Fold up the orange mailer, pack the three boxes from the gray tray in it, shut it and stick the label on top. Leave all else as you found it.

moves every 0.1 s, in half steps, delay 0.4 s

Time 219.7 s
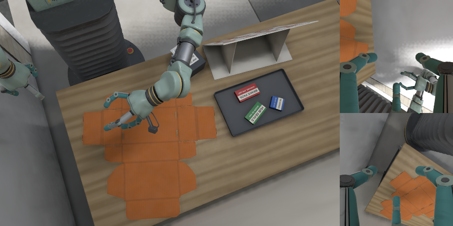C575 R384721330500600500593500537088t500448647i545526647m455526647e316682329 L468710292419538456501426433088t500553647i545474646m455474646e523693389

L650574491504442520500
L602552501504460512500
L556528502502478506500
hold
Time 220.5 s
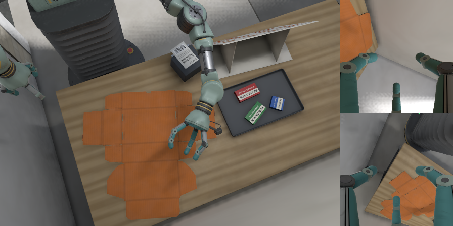C575 R384721330500600500593500537088t500448647i545526647m455526647e317682329 L522733276460518410567439458088t500553647i545474646m455474646e526710396

hold
L500492500500498502500
L498484494498494508500
L500474486496488518500
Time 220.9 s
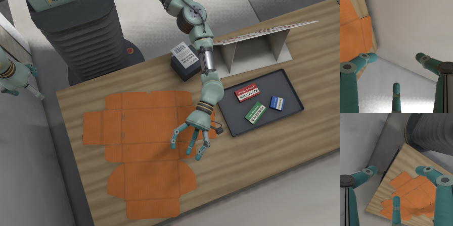C575 R384721330500600500593500537088t500448647i545526647m455526647e317682329 L522733276461518410567439459088t500553647i545474646m455474646e526710397

L502464478492482526500
L506456472492476536500e482510484
L512450468490470546500e480512484
L520448468492464556500
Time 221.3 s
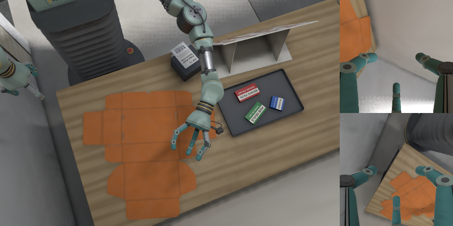C575 R384721330500600500593500537088t500448647i545526647m455526647e317682329 L522732275463516409571441461088t500553647i545474646m455474646e526710396

L528452468493460566500
L534458472495456576500
L538472476499454584500
L540490484505454590500
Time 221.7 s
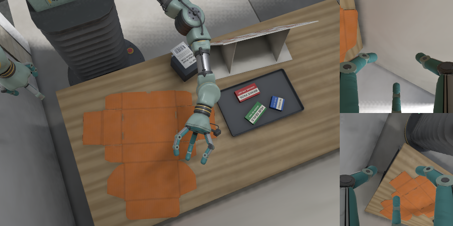C575 R384721330500600500593500537088t500448647i545526647m455526647e317682329 L525724269475504403588458476088t500553647i545474646m455474646e524712395

L536506492509456596500
L528526498515460600500e470528484
L518544506519462602500e468530486
L506562514525468600500e468532488
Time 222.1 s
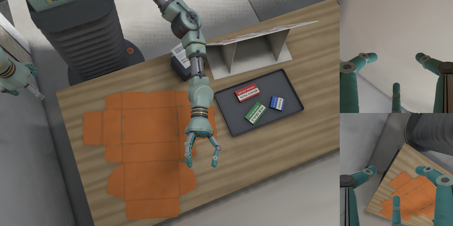C575 R384721330500600500593500537088t500448647i545526647m455526647e317682329 L532719264500497400600501500088t500553647i545474646m455474646e521716393

L498572524527470596500
L494576532529474590500
L496578540531474582500e480524496
L498574546531476572500e482522498
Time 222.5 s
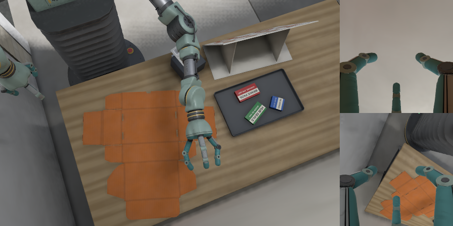C575 R384721330500600500593500537088t500448647i545526647m455526647e317682329 L536726264519513403581554523088t500553647i545474646m455474646e517721392

L502574552531478562500e486522502
L508566554528480554500e490518504
L512558554526482544500e494516504
L512548550522484536500e494512504
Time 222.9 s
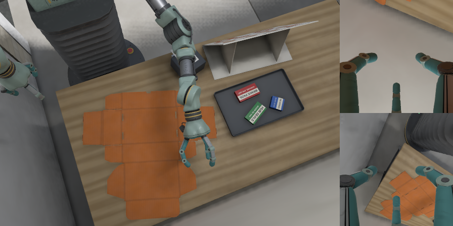C575 R384721330500600500593500537088t500448647i545526647m455526647e317682329 L536739270521538410543579544088t500553647i545474646m455474646e514726392

L510538542520486528500e494508502
L506526532514490520500e496504500
L504516522510494512500e496502498
hold
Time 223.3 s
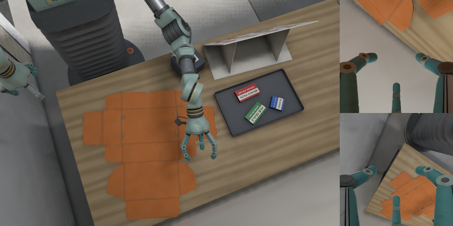C575 R384721330500600500593500537088t500448647i545526647m455526647e317682329 L537750278517556419515580559088t500553647i545474646m455474646e513730394

hold
hold
hold
hold
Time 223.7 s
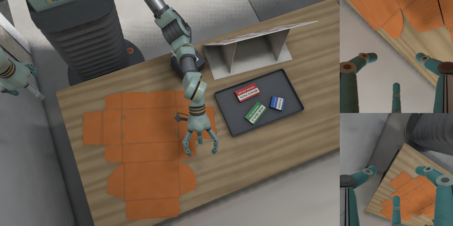C575 R384721330500600500593500537088t500448647i545526647m455526647e317682329 L538755282515563424506577564088t500553647i545474646m455474646e513731395

hold
L498496504
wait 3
L498496502
R502500504500498500500
R504504506504496498500
R510508508508492496500e502506498
R516514512512486492500e502512498
R522520518516480488500e500516500 Le496492494
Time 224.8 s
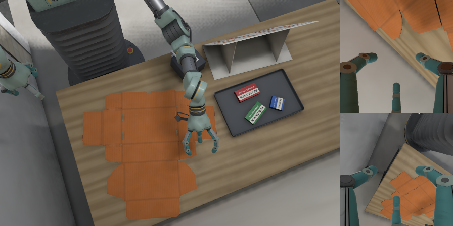C575 R384721330500600500593500537088t500448647i545526647m455526647e317682329 L538755282515563424505576564088t500553647i545474646m455474646e513731395

R530528524522476482500e498526498
R538532530526474476500e500530500
R546532536532472470500e502536500
R554530542534472464500e498536502
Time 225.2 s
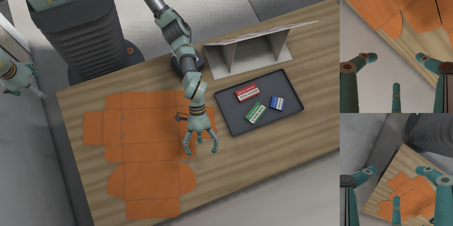C575 R386723332503600506590494543088t500448647i545526647m455526647e317684329 L538754282515563424505576564088t500553647i545474646m455474646e513730395

R562528545538474456500e496540504
R570524547540478450500e498542504 L500496504
R576518545542486444500e496548506
R582508541543494440500e494554508
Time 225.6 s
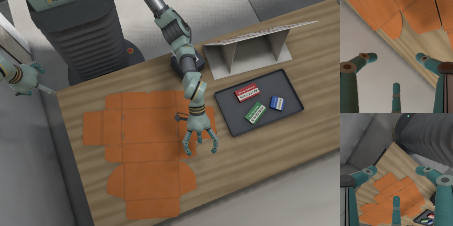C575 R392728336513597521582477553088t500448647i545526647m455526647e316689329 L538755282515563424505576564088t500553647i545474646m455474646e513731395

R584498529543504436500e494552510
R586492515541512434500e492552512
R584490497539524436500e492552514
R580490475537534440500e492556516
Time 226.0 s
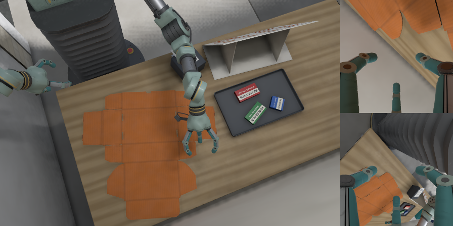C575 R406732345537580547562441551088t500448647i545526647m455526647e316696330 L538755282515563424505576564088t500553647i545474646m455474646e513731395

R574494453532544444500e492556518
R565502433530552450500e492552518
R553514416526558460500e494548518
R539528404524562468500e490544520
